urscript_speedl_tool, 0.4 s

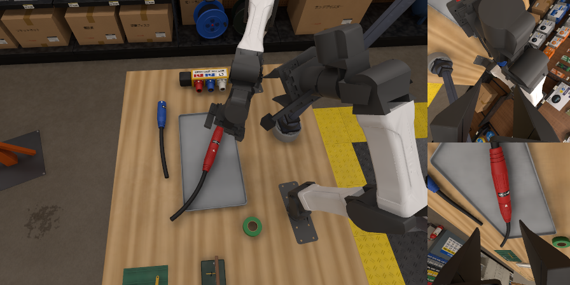R 27 711 451, -35 91 -23, 92 29 -26, 67. L 142 472 410, -28 67 68, -45 -72 52, 56. Camera 1700, 1 87 48, 100 -1 0

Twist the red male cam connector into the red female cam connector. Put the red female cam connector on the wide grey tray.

halt
